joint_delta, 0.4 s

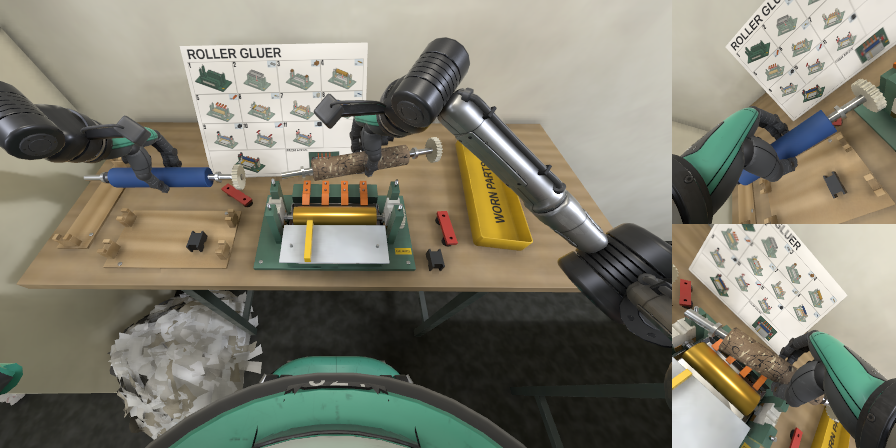R joints 52 30 -46 120 33 -95 44, 481 -54 967, 1 0 -100, 97 24 1, 30, tips 15 24 124, 24 70 125, 6 69 125, -10 43 56, -22 42 51. L joints 43 87 -43 124 59 -57 45, 466 327 940, 0 0 -100, -100 0 0, 29, tips 16 -25 124, 24 -69 125, 7 -70 125, -10 -42 56, -22 -41 51. Torso joints 259. Base. Head 0 50. Camera 123 0 1299, 55 0 -84, 0 -100 0

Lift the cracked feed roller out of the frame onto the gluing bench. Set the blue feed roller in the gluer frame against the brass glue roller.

R488598578412687653218485t503531488i498483495m500483493r500500500l500500500 L581401453548437376576485t503468488i497517495m498515494r500500500l500500500 T501 B500500500
